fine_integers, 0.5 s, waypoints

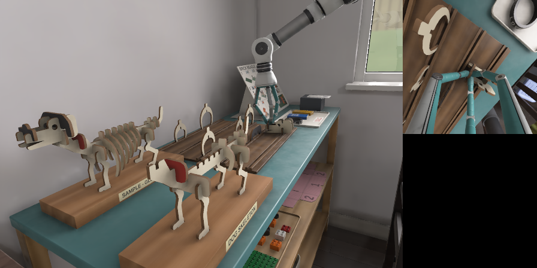R 251 -626 56, -11 4 -99, -88 47 11, 3, tips 0 -8 200, 5 5 199, -5 5 199. Base. Camera 471 459 342, 6 -95 -29, -100 -4 -5
25122,-62564,5565,15738,-26307,-1357,256,0,-783,19995,536,536,19938,-528,549,19913,0,0,0

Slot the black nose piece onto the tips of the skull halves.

25040,-62560,5187,15720,-26264,-1574,372,0,1123,19256,-23,-677,19564,89,-676,19468,-1,11,-3
